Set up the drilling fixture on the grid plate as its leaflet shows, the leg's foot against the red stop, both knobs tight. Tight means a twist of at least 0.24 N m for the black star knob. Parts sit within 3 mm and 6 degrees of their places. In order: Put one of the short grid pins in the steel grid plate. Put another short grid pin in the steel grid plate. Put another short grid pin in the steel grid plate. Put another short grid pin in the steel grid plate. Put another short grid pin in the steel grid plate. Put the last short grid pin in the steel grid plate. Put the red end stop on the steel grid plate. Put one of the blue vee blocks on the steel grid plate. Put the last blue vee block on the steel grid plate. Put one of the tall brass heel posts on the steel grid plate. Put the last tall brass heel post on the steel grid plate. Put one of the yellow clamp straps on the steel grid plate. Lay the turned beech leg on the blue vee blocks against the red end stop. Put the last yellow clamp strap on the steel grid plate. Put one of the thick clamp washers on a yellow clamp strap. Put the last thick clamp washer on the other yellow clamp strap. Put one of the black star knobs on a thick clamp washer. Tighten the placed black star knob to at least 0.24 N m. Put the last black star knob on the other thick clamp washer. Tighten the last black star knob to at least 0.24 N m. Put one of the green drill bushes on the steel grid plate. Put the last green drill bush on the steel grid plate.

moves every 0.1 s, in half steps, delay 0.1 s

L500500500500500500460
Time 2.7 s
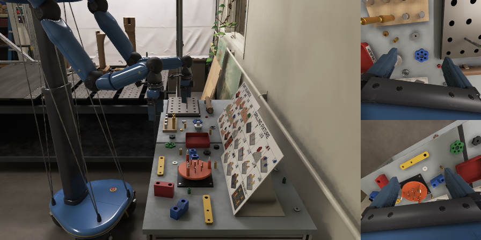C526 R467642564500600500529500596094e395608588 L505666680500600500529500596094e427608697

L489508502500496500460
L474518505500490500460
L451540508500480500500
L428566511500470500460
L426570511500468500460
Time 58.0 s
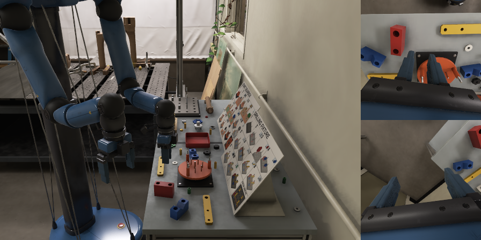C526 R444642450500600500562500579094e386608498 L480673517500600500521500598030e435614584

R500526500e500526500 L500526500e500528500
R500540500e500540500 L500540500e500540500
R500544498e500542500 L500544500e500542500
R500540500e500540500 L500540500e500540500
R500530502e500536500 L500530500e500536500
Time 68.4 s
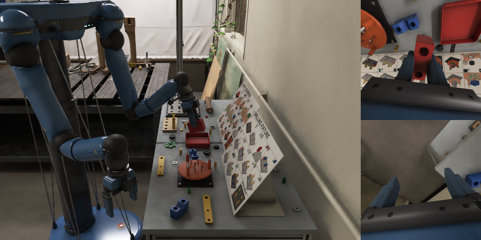C526 R445676450500600500562500579094e386641498 L515663589530595492533498594030e434653610

L519514631514504503500
L519516631516504503500
L519518631515504505500
L517518629510504508500
L517518629510504510500
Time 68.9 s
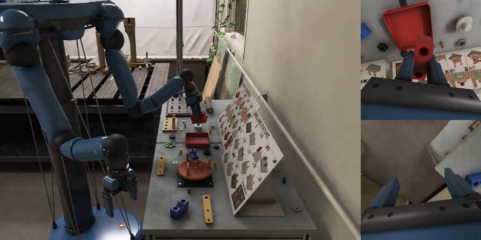C526 R445676450500600500562500579094e386641498 L520668625524597501538489592030e438653617

L517518629508504512500
L515516628505504515500
L513516611503504515500
L510514586501504513500
L505508552
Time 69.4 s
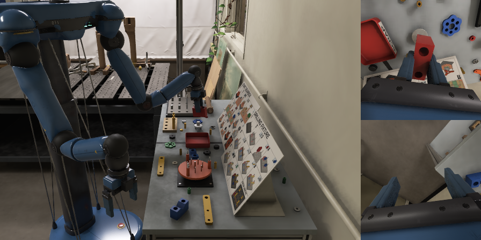C526 R445676450500600500562500579094e386641498 L524673656511599504543492590030e449648628

L500502520502500502500
hold
hold
hold
R500494500 L500492500
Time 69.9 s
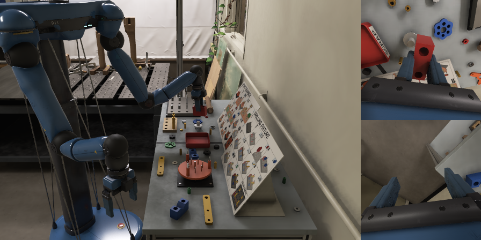C526 R444676449500600500562500579094e386641498 L524674658510599504543492590030e450647629

R500480500e500482500 L500478500e502482500
R500464500e500464500 L500462500e502464500
R498452500e500456500 L500450500e502456502
R496450501e500458500 L498448500e503458503
R498454500e500460500 L498452500e502460500
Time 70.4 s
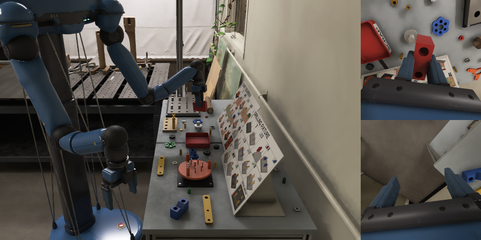C526 R444666450500600500562500579094e386632498 L524664658510599504543492590030e451639629

R500462500e500460500 L498460500e500460500
R500470500e498460502 L500468500e498460500
R500482500e498470502 L500480500e496470499
hold
hold
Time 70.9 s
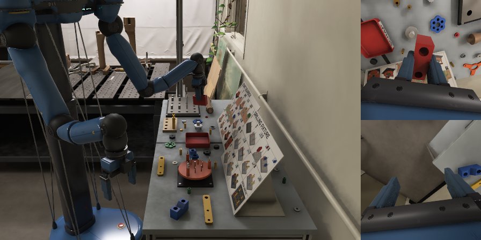C526 R445659450500600500562500579094e386624498 L524657658510599504543492590030e450630629

hold
hold
hold
B500502504
B501508516
B501515532
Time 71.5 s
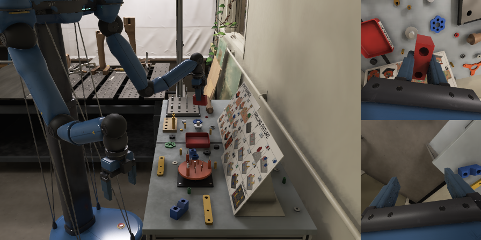C526 R446659451500600500561500579094e389624500 L524657660510599505542491590030e450630632

L503502507 B501522546
B501527557
B501530564
B500532567
B500532566
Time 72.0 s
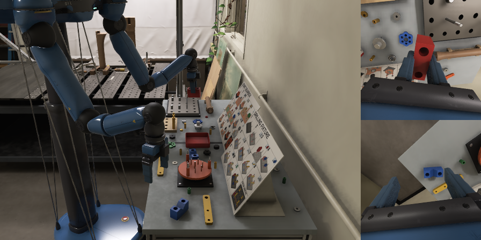C526 R481659482500600500543500590094e416624519 L514657703509599506523492597030e447630661

B500528561
B500524553
B501519541
B501512526
B500505511
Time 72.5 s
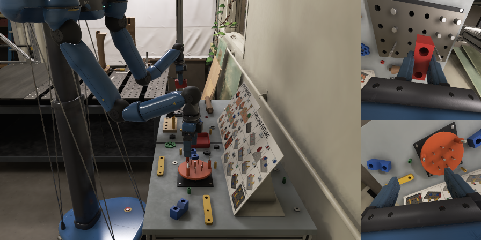C526 R507659519500600499525501597094e434624539 L495657742508599508503492600030e439630684

hold
hold
hold
hold
hold
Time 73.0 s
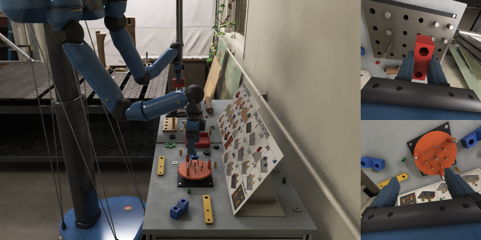C526 R508659519500600500524500597094e434624539 L494657742508599509502491600030e438630685

R495506485500486500460 L499506516498500502500
R487514458500470500460 L494514529
R477528427500450500460 L489526551495500503500
R468544401500430500500 L485540570494498507500
R464556392500420500460 L485552581494498507500
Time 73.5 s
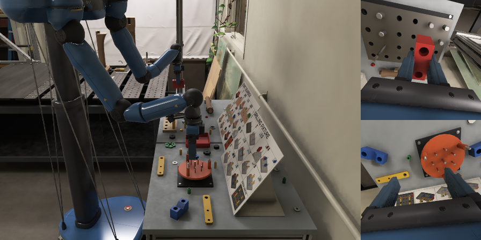C526 R505664508500600500494500600083e432624534 L492662751505600505502495600030e441627692

R464562392500418500500 L485556581495500505500
R466568394498420500500 L488544567495500505500
R469568399498426500500 L490528545497500503500
R475554417498440500500 L495516521
R482536441498456498500 L499508504500500500500
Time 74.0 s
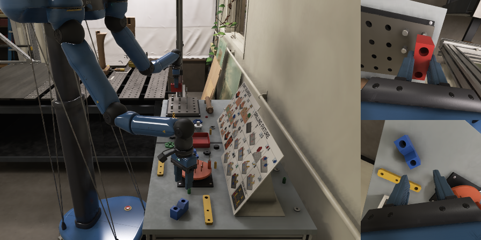C526 R496682479499600500428499569050e430622522 L489675769500600500502500600030e443620703

R491522467498478498500
R496514489498494500500
hold
L500500502
R500498502500500500500
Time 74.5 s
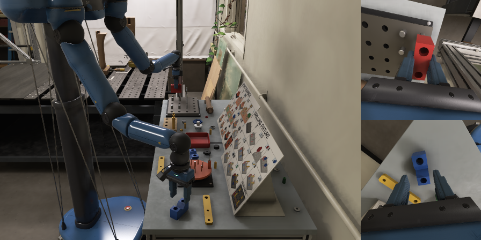C526 R494686473500600500418500558050e430621520 L489676769500600500502500600030e444620703

R500500500
hold
hold
hold
hold
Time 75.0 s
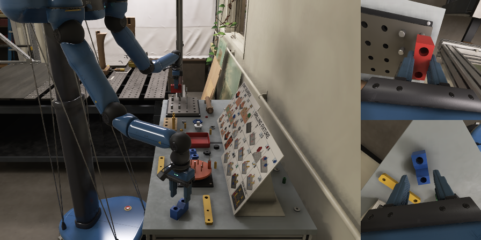C526 R494687473500600500418500558050e430621520 L489676769500600500502500600030e444620703

R498498500
hold
R498500498
hold
hold
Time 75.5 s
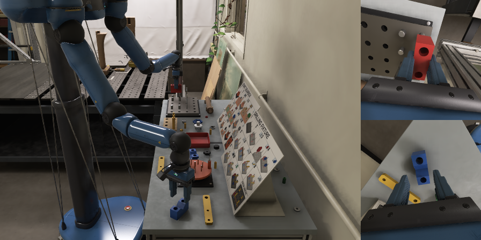C526 R494686473500600500418500558050e430621520 L489676769500600500502500600030e444620703

L497508497
L497518495
L497520495500498500500
L498516498
L500516500
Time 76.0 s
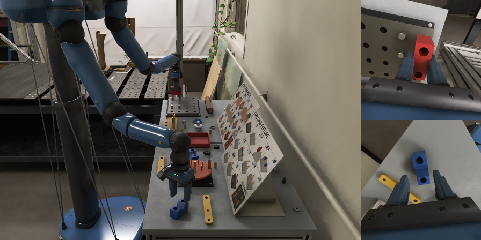C526 R494686473500600500418500558050e430621520 L489681768500600500501500600030e443621702

L500516500
L500508500
hold
hold
R498522500 L498506500
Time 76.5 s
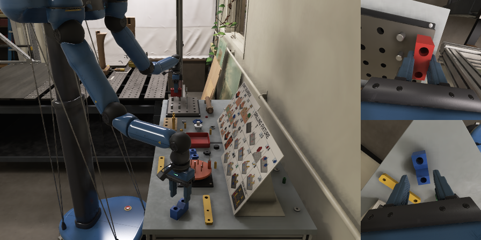C526 R494686473500600500418500558050e430621520 L489683768500600500501500600030e443620703

R496546499 L498516500
R496554499 L500520500
R498550500 L500518500500500500512
R498534500 L500510498
R498516500500500500460
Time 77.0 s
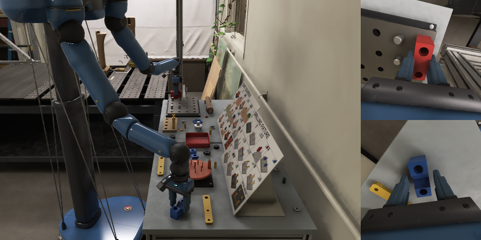C526 R493699473500600500418500558050e431619519 L489688768500600500501500600030e443620703

R498506500500500500460 L498500500
R500500500500500498460
R500498500500500498460
R500500500500500500468
hold
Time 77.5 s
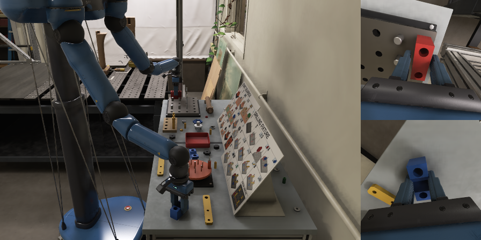C526 R493700473500600500418500558032e431619519 L489688768500600500501500600042e443620703

L500494500
L500474500
L502454492500502500508
L505454460500508500500
L508468424500516500500
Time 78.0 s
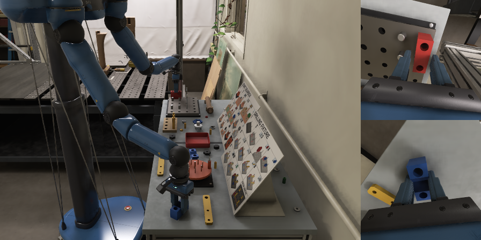C526 R493700473500600500418500558032e431619519 L489680765500600500504500600049e442622700

L510484396500520500500
L512494378500524500500
L514498372500526502500
L514500372498526502500
L512502372498526500500
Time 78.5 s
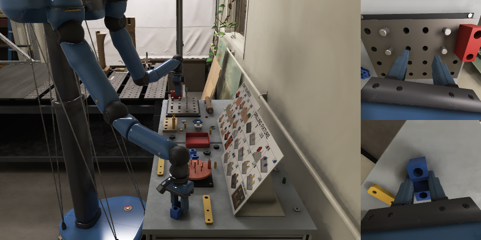C526 R493700473500600500418500558032e431619519 L493677732500600501526499597050e435633679

L512502372498526500500
L514502372498526502500
L515502372498526502500
L514504372498526500500
L514504372498526500500
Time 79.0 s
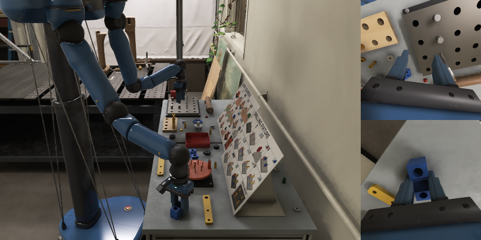C526 R493700473500600500418500558032e431619519 L497678697500600501549500587050e426638664

L514504372498526500500
L514504372498524500500
L514506372498526500500
L514506372498526500500
L514508372498526500500
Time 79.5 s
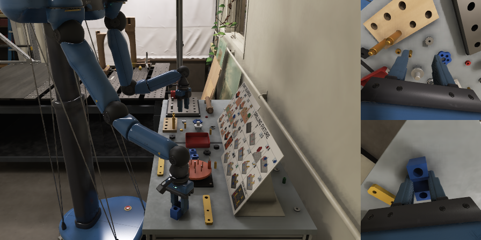C526 R493700473500600500418500558032e431619519 L501679662500600501568499573050e423638658

L515508372498526500500
L514508372498526500500
L514508372500526502500
L514508372500526502500
L514510370498526500500
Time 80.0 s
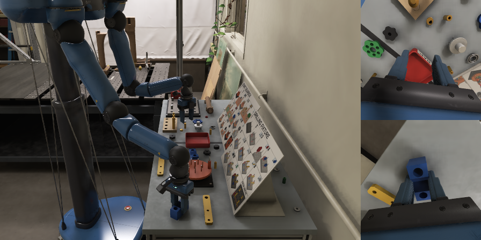C526 R493700473500600500418500558032e431619519 L505681630500600501583500556050e428637653

L515512372498524500500
L515510372498524500500
L514510372498526500500
L514512372498526500500
L514510372498526500500
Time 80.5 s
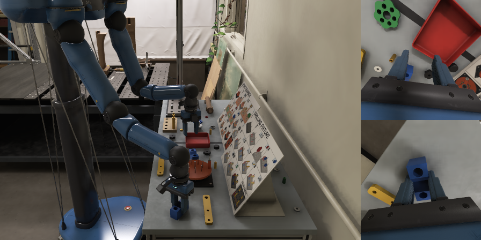C526 R493700473500600500418500558032e431619519 L509684591500600501595500532050e443631636

L512508378498524500500
L511504400498520500500
L507502428498516500500
L504504462
L501508488
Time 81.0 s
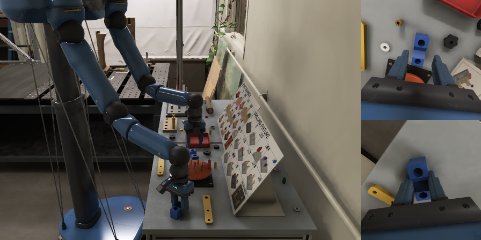C526 R493700473500600500418500558032e431619519 L512686568500600500599500516050e452621621

hold
hold
hold
hold
R500470500 L498522502
R500440500 L496546501
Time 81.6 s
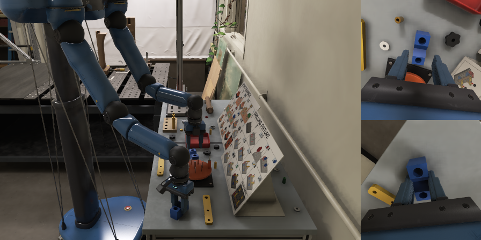C526 R493699473500600500418500558032e431620519 L512687568500600500599500516050e452621621

R500428500 L495552503
R500430502 L498548502
R500440502 L500534500
R500454500 L500516500500498500460
L500504500500500500460
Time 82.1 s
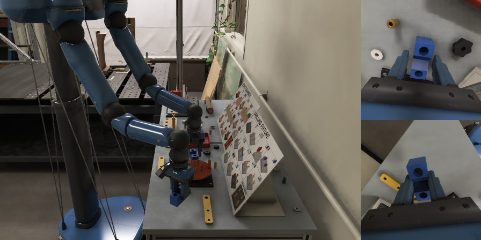C526 R493682473500600500418500558032e429622521 L511699568500600500599500516050e454619619

R500500498 L500500500500500500460
R500504500
L500500502500500500460
L500500502500500498468
hold
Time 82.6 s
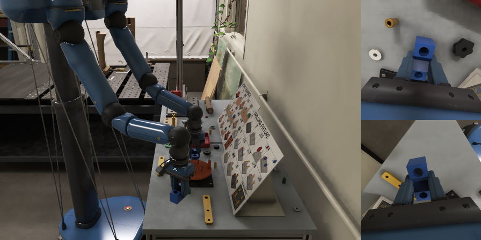C526 R493681473500600500418500558032e429622520 L511700568500600500599500517032e454619620

L500500500500500500500
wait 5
L500502500
hold
hold
R495496513500508500500 L498472500
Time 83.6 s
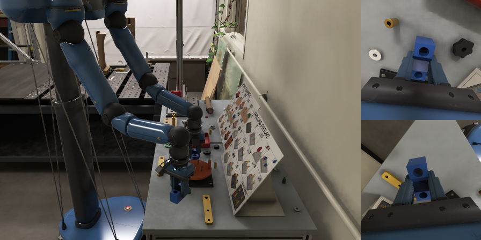C526 R493681473500600500418500558032e429622520 L511700568500600500599500517032e454619619

R491492531500520500500 L498442500
R484488556500538500500 L500430500
R474486580500556500500 L499430506500498500500
R469490596500566500500 L498444528500480500500
R468496601500568500500 L501464551500462500500
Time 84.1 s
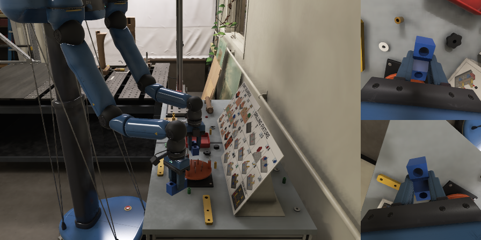C526 R489679487500600500444501583032e420630532 L511685569500600500598500520032e451623623

R470504602502568500500 L501482570500448502500
R471508594502566500500 L502492576500442500500
R478510573502552500500 L501500562500452500500
R485508550502534500500 L499502541500468500500
R493504525500518500500 L500500520502484500500
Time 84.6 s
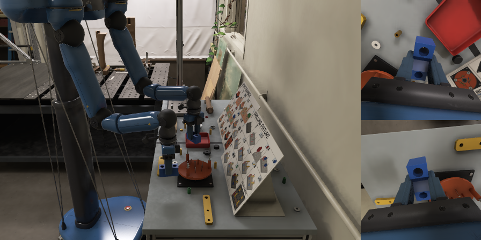C526 R481680511500600500497500600032e408636543 L512681587500600499579500561032e446629633

R497502505500506500500
L500498498500500500500
hold
hold
L500498502 B498505500
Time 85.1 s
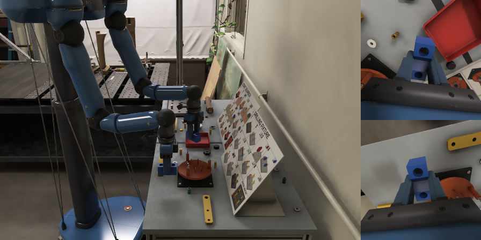C526 R481681513500600500503500600032e408636543 L512682588500600500576500565032e446629633

B496515500
B493525501
B491534501
B488541501
R500494508 B487546501
